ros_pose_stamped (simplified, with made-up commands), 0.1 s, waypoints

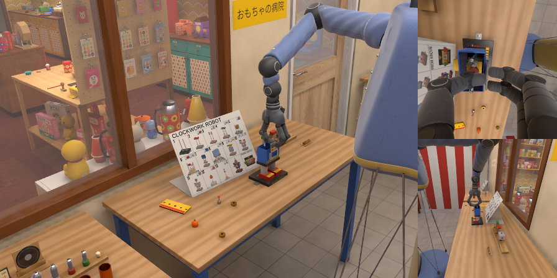R 552 -227 178, -5 1 -100, -95 30 5, 0, tips 0 -13 158, 15 10 160, -15 10 160. Base. Camera 20 1373 1000, 43 -80 -42, -89 -46 -5
pose: {position: {x: 0.5521, y: -0.2274, z: 0.1783}, orientation: {x: 0.590, y: -0.807, z: -0.019, w: 0.019}}
gripper: {position: 0.0000}
thumb: {thumb_x: 0.0000, thumb_y: -0.0125, thumb_z: 0.1578}
index: {index_x: 0.0152, index_y: 0.0098, index_z: 0.1597}
middle: {middle_x: -0.0152, middle_y: 0.0097, middle_z: 0.1596}
base: {forward: 0.0000, left: 0.0000, turn_left: 0.000}

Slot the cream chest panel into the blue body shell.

pose: {position: {x: 0.5521, y: -0.2274, z: 0.1683}, orientation: {x: 0.590, y: -0.807, z: -0.018, w: 0.018}}
thumb: {thumb_x: 0.0000, thumb_y: -0.0100, thumb_z: 0.1562}
index: {index_x: 0.0152, index_y: 0.0061, index_z: 0.1578}
middle: {middle_x: -0.0152, middle_y: 0.0061, middle_z: 0.1577}
